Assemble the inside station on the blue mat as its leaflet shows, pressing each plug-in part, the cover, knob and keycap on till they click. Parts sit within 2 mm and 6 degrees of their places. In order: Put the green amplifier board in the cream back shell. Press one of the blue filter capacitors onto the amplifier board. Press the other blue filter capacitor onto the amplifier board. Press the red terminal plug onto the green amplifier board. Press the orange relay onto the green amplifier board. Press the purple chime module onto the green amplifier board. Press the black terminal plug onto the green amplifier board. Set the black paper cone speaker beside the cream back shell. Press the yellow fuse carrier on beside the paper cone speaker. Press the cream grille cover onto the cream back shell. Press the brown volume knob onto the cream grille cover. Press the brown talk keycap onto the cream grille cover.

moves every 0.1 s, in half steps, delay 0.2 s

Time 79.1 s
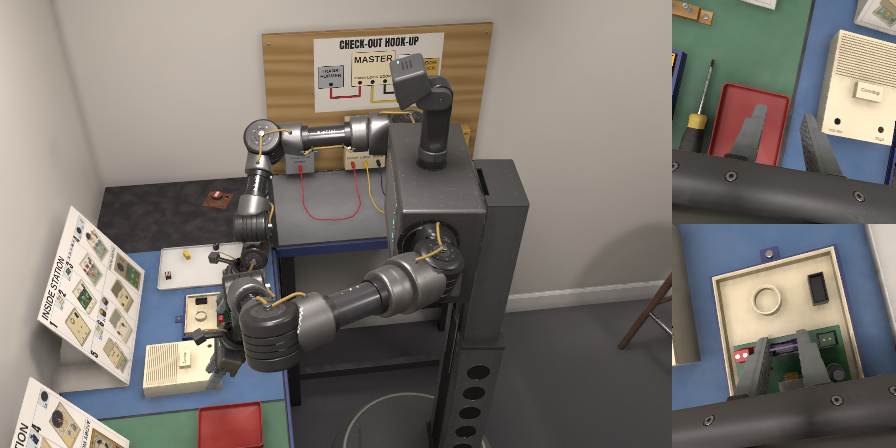C539 R418838570449585493487500599027e452740625 L427810488453588494487500599036e471719440

hold
R500494500
R500454500
R500418507500504500500
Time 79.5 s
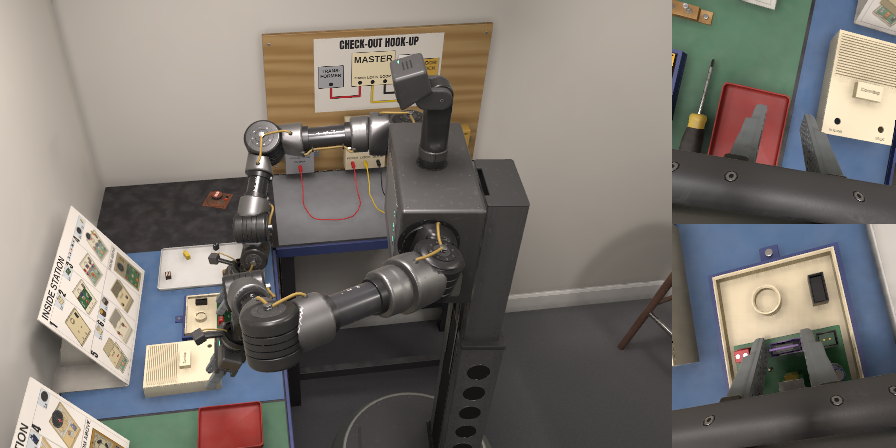C539 R418838570449585493487500599035e452740625 L427810488453588494487500599036e471719440

R496428544500516500500
R493470588500530500496
R489498614502538499500e502492555
R487504618499540498500e506492557
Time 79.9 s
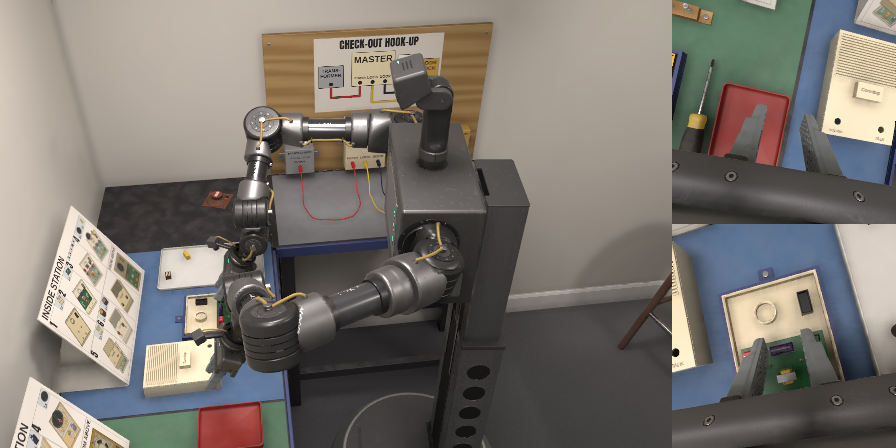C539 R418826576448585496493500600035e451732628 L427810488453588494487500599036e471719440

R486502616499540498500
R490502616502538499500
R489498614502538499500
R494502614502540499500
